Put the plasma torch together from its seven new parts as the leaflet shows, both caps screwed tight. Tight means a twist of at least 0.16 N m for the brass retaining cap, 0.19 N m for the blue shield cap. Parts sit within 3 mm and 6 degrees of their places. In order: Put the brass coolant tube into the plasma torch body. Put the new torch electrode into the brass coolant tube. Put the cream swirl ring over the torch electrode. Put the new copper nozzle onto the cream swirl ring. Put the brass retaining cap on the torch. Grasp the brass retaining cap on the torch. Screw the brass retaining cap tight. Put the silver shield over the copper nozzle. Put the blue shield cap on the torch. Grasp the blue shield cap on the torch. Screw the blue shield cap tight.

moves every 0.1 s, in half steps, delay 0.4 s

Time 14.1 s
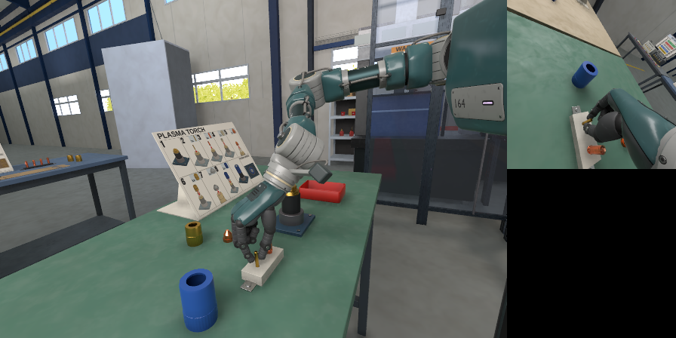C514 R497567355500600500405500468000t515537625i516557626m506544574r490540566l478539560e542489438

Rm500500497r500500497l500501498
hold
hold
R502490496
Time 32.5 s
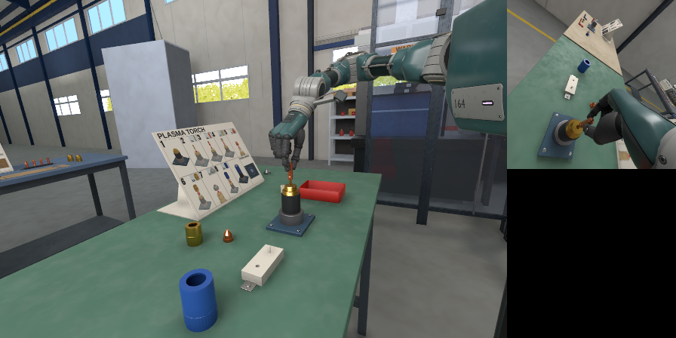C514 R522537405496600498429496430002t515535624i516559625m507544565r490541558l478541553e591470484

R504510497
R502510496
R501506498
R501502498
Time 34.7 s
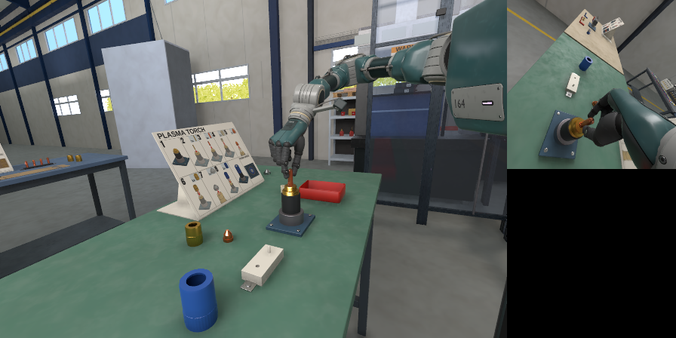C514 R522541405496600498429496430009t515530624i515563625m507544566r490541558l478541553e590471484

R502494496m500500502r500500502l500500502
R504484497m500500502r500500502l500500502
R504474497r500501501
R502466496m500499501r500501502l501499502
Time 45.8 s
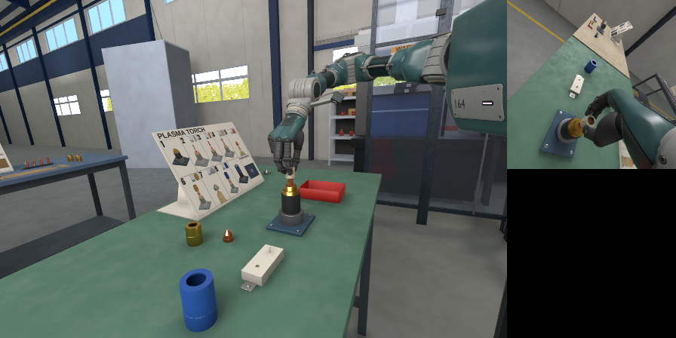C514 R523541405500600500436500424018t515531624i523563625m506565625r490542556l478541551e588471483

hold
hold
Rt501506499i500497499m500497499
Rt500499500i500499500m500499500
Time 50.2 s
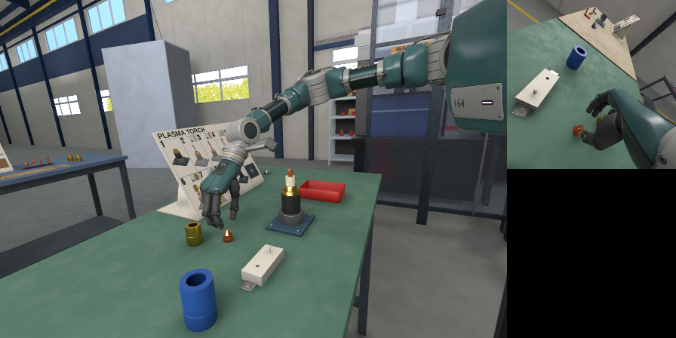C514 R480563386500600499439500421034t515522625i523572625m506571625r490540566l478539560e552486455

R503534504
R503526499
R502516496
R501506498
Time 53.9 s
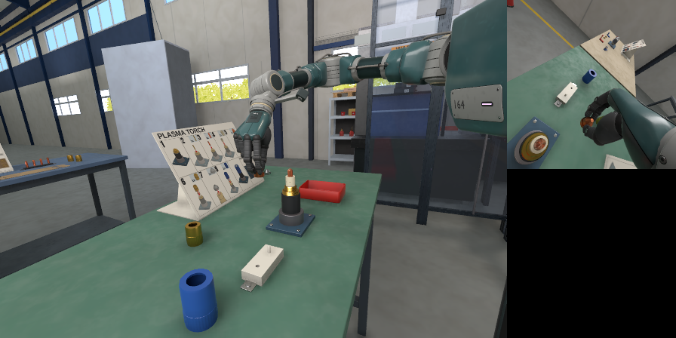C514 R507532399499600500459500409013t515533624i523561625m506561626r490543556l478542551e576471477

R520500505499492497500e516504508
R509502500
hold
hold
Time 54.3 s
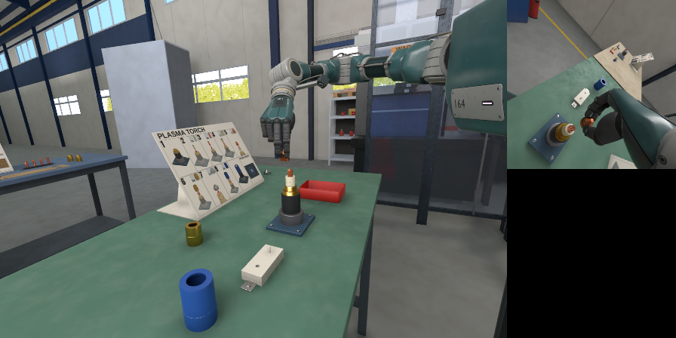C514 R520527404499600500469500405013t515533624i523561625m506561626r490543556l478542551e584471482

hold
hold
hold
hold
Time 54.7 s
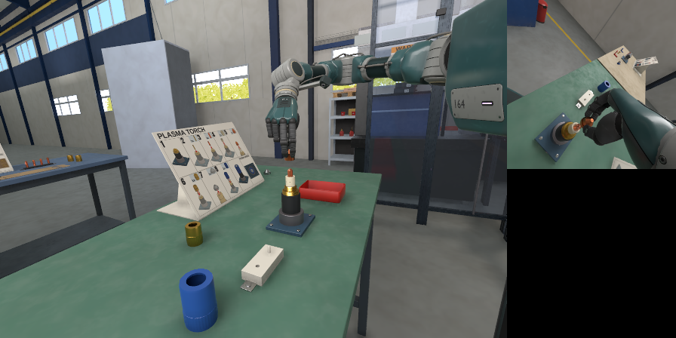C514 R522527405500600499473499404013t515533624i523561625m506561626r490543556l478542551e586471482

R503510499498498499500
R504522502496498498500
R503534504495500496500
R501540503
R502536501
R502528496
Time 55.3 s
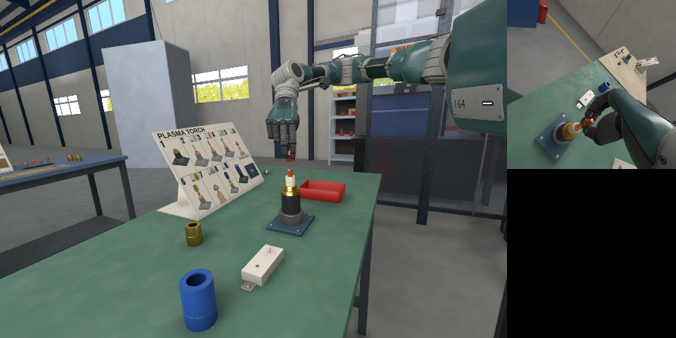C514 R522529405501600498473499404013t515533624i523561625m506561626r490543556l478542551e586472482

R502518496
R502510496
hold
hold
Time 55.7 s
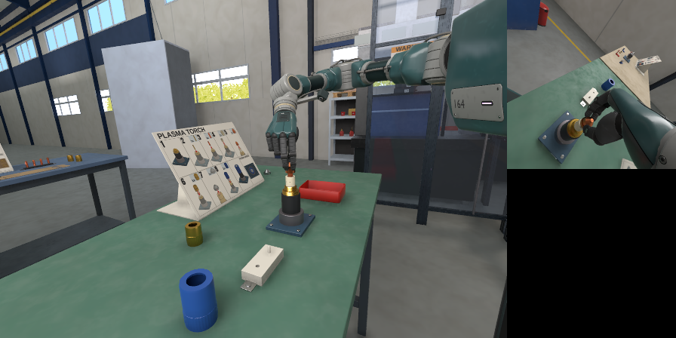C514 R522537406503600497473498404013t515533624i523561625m506561626r490543556l478542551e586476483

hold
Rt501506498i500497499m500497499
Rt499500500i500499500m500499500
Rt500499500i500501500m500501500
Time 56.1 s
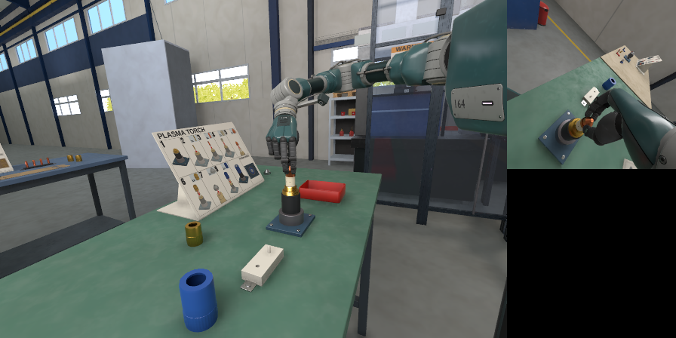C514 R522538406502600497473498404013t515533624i523561625m506561625r490543556l478542551e585477483

Rt500499500i500502500m500502500
Rt500498500i500503500m500503500
Rt500497500i500503500m500503500
Rt500492500i500509500m500510500r500499504l501498502
Ri500507500m500511500l500499502
Rm500506500r500498507l501498505
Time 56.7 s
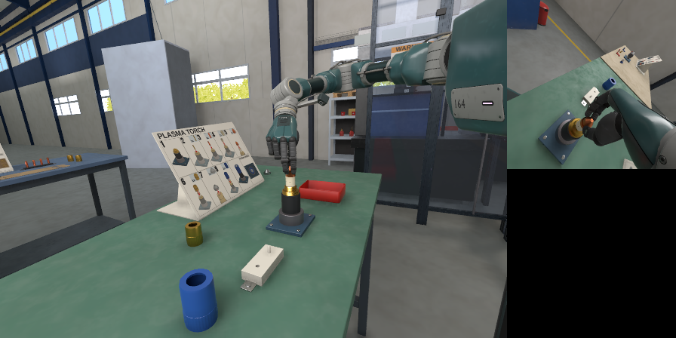C514 R522538406502600497473498404016t515531625i524562625m506562625r490543556l478542551e585477483

Rl500500504
Ri500501500r500501503l500499503
Rr500500502l500500502
R501494498r500500502
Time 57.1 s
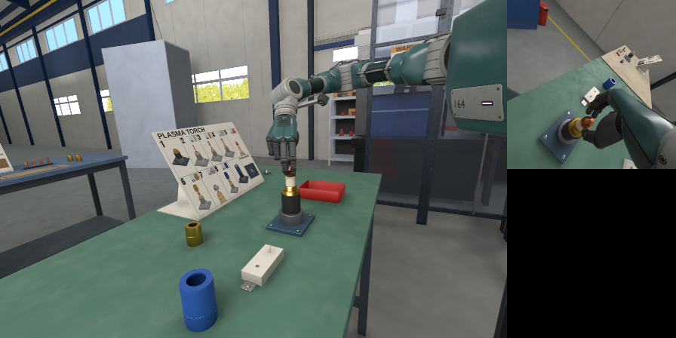C514 R522539406502600497473498404031t514524625i524570625m506571625r490542559l478540553e585477483

R501486498l501500502
R502476496t501494500i500505500m500505500
R502468496t501489500i500511500m500510500r500499501
R490470493500502500500l500500501e495484497
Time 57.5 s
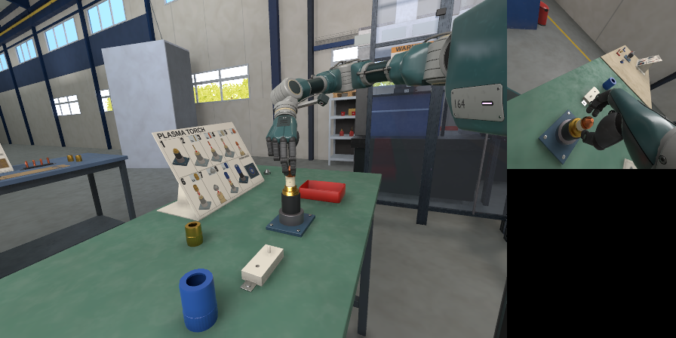C514 R523539406502600497473498404034t514522625i524571625m506572625r490541564l478540557e585477483

R469480487500504500500m500506500e473484487
R442494478500504500500
R420508472502506501500
R408516469502506501500
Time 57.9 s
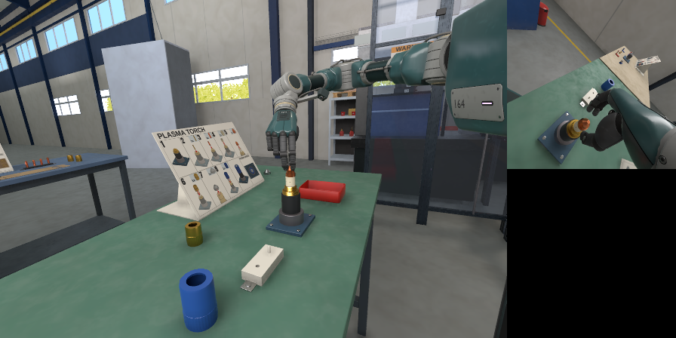C514 R522534406502600497473498404044t515518625i524576625m506577625r490541565l479539559e586476483

R407520468501506503500
R408524469e432516449
R408528469501504503500e432516442
R408530469502506501500e433520436
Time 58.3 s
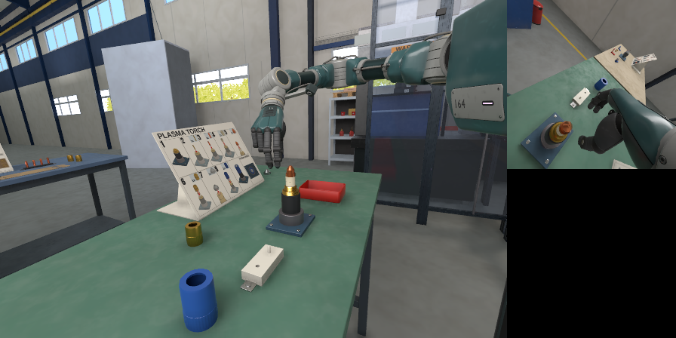C514 R511533402502600497470498405056t515512625i524582625m506582625r490540566l478539559e576474478

R411534468502506501500
R413538469501506503500
R414544471501506503500
R424546474
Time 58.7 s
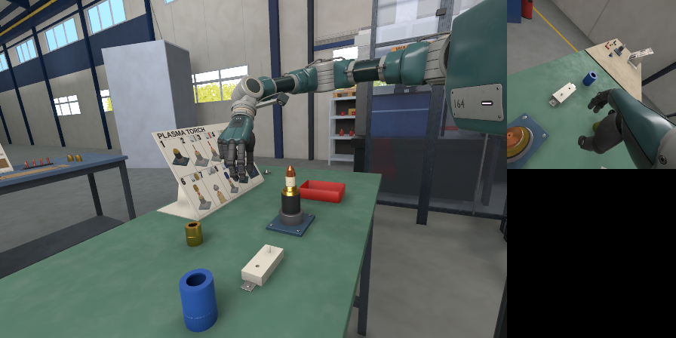C514 R488539395502600498466499406056t515512625i524582625m506582625r490540566l478539559e557478462

R438548476503504504500
R457544483503504504500e473528438
R476538490501504503500e482522455
R490526497
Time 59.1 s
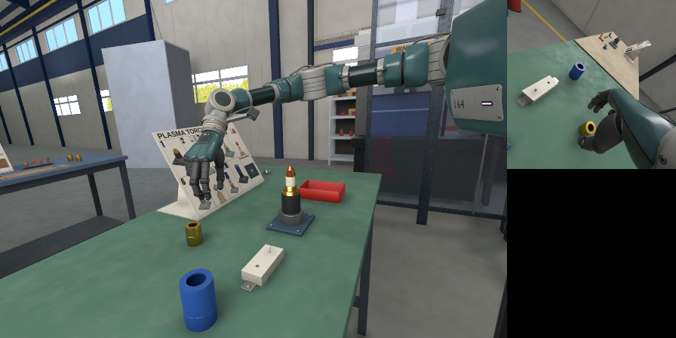C514 R468547389502600498463499407056t515512625i524582625m506582625r490540566l478539559e545486445

R498516499
hold
hold
hold
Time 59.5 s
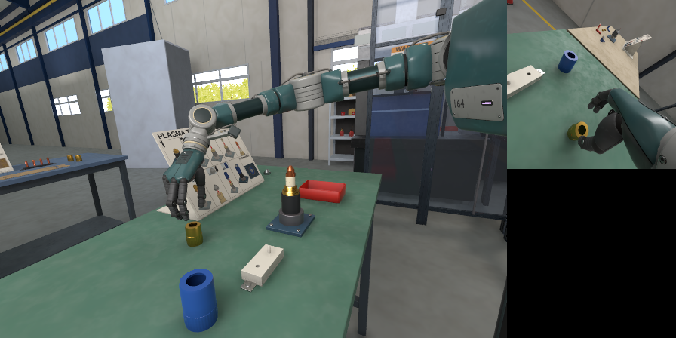C514 R460556386501600499461499408056t515512625i524582625m506582625r490540566l478539559e541491436

hold
R502508501
R502520505
R500532509
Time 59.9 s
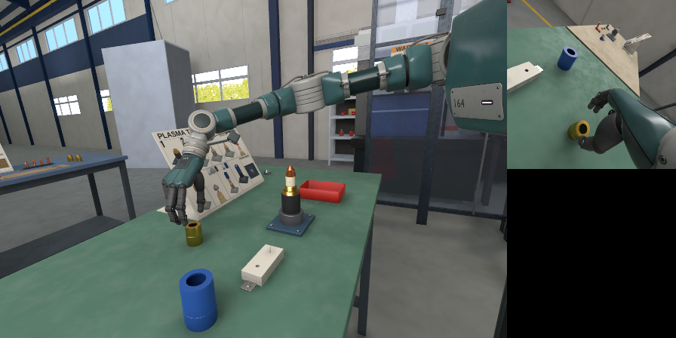C514 R459557386500600499460499408056t515512625i524582625m506582625r490540566l478539559e541492435

R500536509502500501500
R502532505
R502526501
R503516499
R504508497
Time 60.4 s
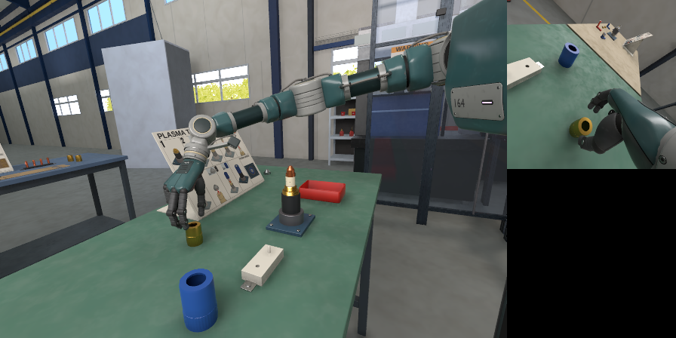C514 R459561387500600499460499408056t515512625i524582625m506582625r490540566l478539559e542494434

hold
hold
Rt500504500i500497500m500497500
Rt500510500i500492500m500492500
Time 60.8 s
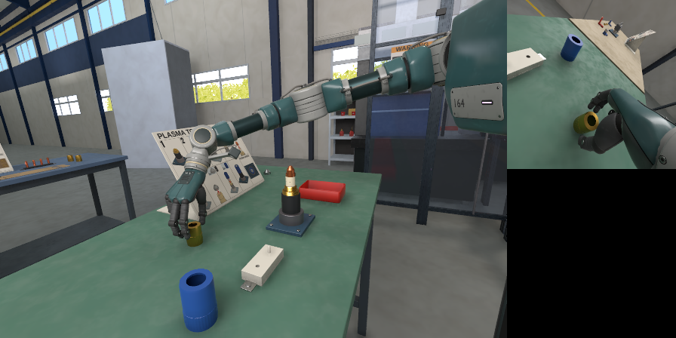C514 R459568388500600500460500408056t515512625i524582625m506582625r490540566l478539559e542498432

Rt500513500i500488500m500488500
Rt500511500i500488500m500488500
Rt500508498i499496499m500496499r500500499l501500499
Rt501521494i499491498m500491497r500500497l501500498
Rt503536486i498485495m499485493l501500497
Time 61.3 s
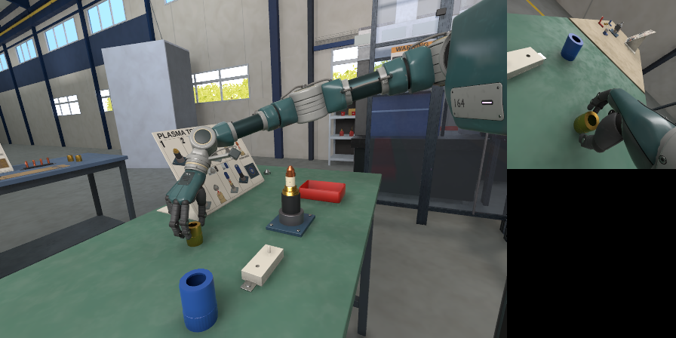C514 R459568388500600500460500408040t515520625i524575625m506575625r490540566l478539559e542498432

R504498497t504537485i498482495m499482493r500500497
Rt504537484i498479494m499480492r500500497l501500498
Rt503530489i498483496m500483494r500500497l500500498
Rt502525492i498486497m501485495r500500497l500500498
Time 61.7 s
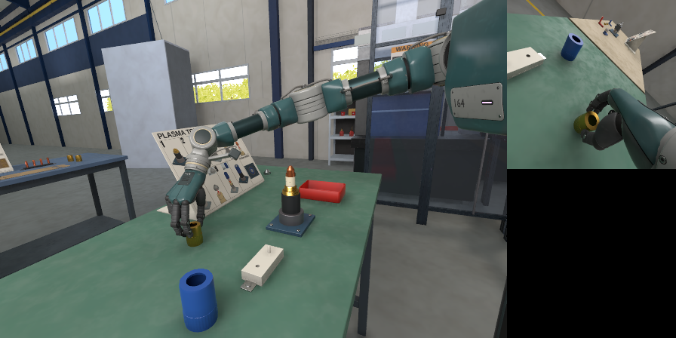C514 R459568388500600500460500408033t515524624i524572625m506572625r490540564l479539558e542498432

Rt502524492i498487497m501486495r500501497l500500498
Rt501522493i498488497m500487496r500501497l500501498
Rt501519495i498489498m500489497l500501498
R504488497500498500500i498490498r500501498l500501498
